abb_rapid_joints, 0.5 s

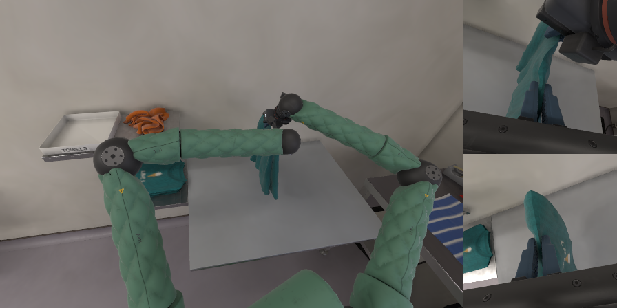R joints 120 42 -90 99 -90 78 61, 836 -140 401, 57 17 -80, 5 -98 -18, 8. L joints 133 18 -99 108 78 -77 -79, 713 -136 400, 77 -8 -63, 5 -98 18, 8. Torso joints 490. Base. Camera 33 123 966, 73 -9 -67, -10 -99 2
T_ROB_R: MoveAbsJ [119.5,41.7,-90.3,99.3,-90.0,78.2,60.7], vmax, fine, tool0;
T_ROB_R: g_MoveTo 8.0;
T_ROB_L: MoveAbsJ [132.7,18.1,-99.3,108.2,78.1,-76.8,-78.6], vmax, fine, tool0;
T_ROB_L: g_MoveTo 7.6;
Set_torso [490.1];
Set_base [0.0,0.0,0.0];

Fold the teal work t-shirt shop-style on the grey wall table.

T_ROB_R: MoveAbsJ [119.6,41.6,-90.2,99.4,-90.0,78.2,61.0], vmax, fine, tool0;
T_ROB_R: g_MoveTo 4.0;
T_ROB_L: MoveAbsJ [132.7,18.4,-99.3,108.5,78.1,-76.8,-78.6], vmax, fine, tool0;
T_ROB_L: g_MoveTo 5.2;
Set_base [-0.2,0.1,0.0];
